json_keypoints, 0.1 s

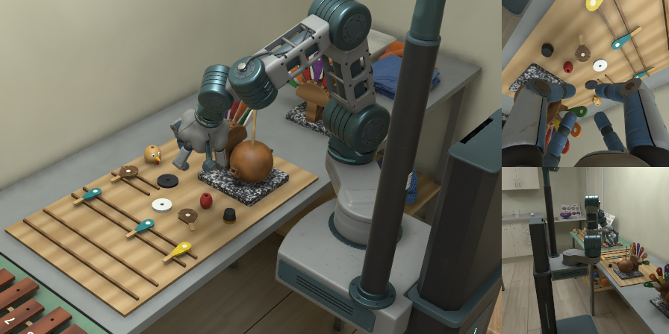R 435 130 200, 42 -22 -88, 91 13 40, 49, tips 0 -34 157, 34 0 157, 0 34 157, -34 0 157. Base. Camera -515 1151 1114, 51 -66 -56, -76 -64 6
{"arm": {"points": [384.7, 155.9, 305.9, 403.7, 125.1, 186.4, 466.3, 133.9, 214.0], "thumb": [0.0, -33.8, 157.4], "index": [34.3, 0.0, 157.4], "middle": [0.0, 34.2, 157.3], "ring": [-34.2, 0.0, 157.4]}, "base": [0.0, 0.0, 0.000]}

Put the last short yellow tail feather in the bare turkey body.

{"arm": {"points": [381.1, 178.1, 293.3, 387.6, 161.4, 169.7, 452.3, 154.9, 193.3], "thumb": [0.0, -34.6, 157.5], "index": [34.9, 0.0, 157.5], "middle": [0.0, 33.9, 157.4], "ring": [-33.9, 0.0, 157.5]}}
